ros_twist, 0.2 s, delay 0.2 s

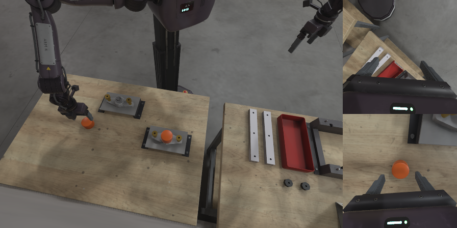R 178 -647 81, 0 1 -100, 52 86 1, 80. L 471 371 350, 0 0 -100, 0 100 0, 110. Base. Camera 744 -451 896, -40 23 -89, 48 87 1

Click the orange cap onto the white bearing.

right_twist: {linear: {x: 0.000, y: 0.003, z: -0.023}, angular: {x: 0.00, y: 0.00, z: 0.00}}
right_gripper: {position: 0.080}
left_twist: {linear: {x: -0.001, y: 0.002, z: 0.000}, angular: {x: 0.00, y: 0.00, z: 0.00}}
left_gripper: {position: 0.110}
cmd_vel: {linear: {x: 0.000, y: 0.000}, angular: {z: 0.00}}
